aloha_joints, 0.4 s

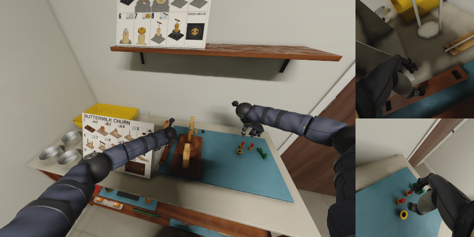R joints 87 60 -102 86 57 -93 120, 546 -490 141, 0 0 -100, 0 -100 0, 32, tips 15 23 124, 23 70 126, 7 70 126, -10 40 66, -21 39 60. L joints 65 3 -86 62 36 -89 136, 628 12 32, 19 -22 -96, -38 -91 14, 47, tips 15 -16 124, 24 -77 125, 6 -77 125, -10 -40 66, -22 -39 60. Torso joints 707. Base. Camera 135 -13 649, 77 -12 -63, -15 -99 0
[1.134, 0.045, -1.506, 1.075, 0.621, -1.559, 2.379, 0.48, 0.015, -0.016, 0.124, 0.024, -0.077, 0.125, 0.006, -0.077, 0.125, -0.010, -0.040, 0.066, -0.022, -0.039, 0.060, 1.524, 1.042, -1.784, 1.501, 0.990, -1.631, 2.093, 0.34, 0.015, 0.023, 0.124, 0.023, 0.070, 0.126, 0.007, 0.070, 0.126, -0.010, 0.040, 0.066, -0.021, 0.039, 0.060, 0.707, 0.000, 0.000, 0.000]

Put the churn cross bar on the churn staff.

[1.168, 0.034, -1.513, 1.110, 0.653, -1.605, 2.398, 0.48, 0.015, -0.016, 0.124, 0.024, -0.077, 0.125, 0.006, -0.077, 0.125, -0.010, -0.041, 0.066, -0.021, -0.039, 0.060, 1.526, 1.043, -1.783, 1.501, 0.990, -1.632, 2.091, 0.34, 0.015, 0.024, 0.125, 0.023, 0.070, 0.126, 0.007, 0.070, 0.126, -0.010, 0.040, 0.066, -0.021, 0.039, 0.060, 0.706, 0.000, 0.000, 0.000]
